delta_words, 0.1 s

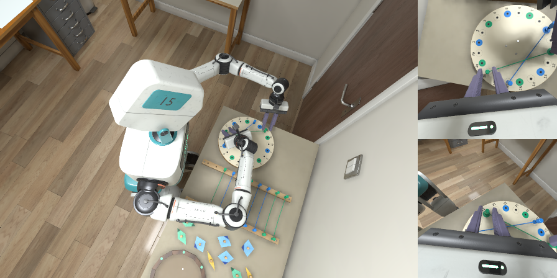R 148 1121 482, -25 75 61, 92 -1 39, 29. L 363 1117 504, -2 92 -39, -99 3 12, 28. Base. Camera 1184, 4 93 36, 100 -5 0

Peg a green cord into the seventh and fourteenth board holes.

R left 5 up 22 near 21 tipnear 1 ccw 1 L left 12 up 20 near 12 tipaway 0 B500500500
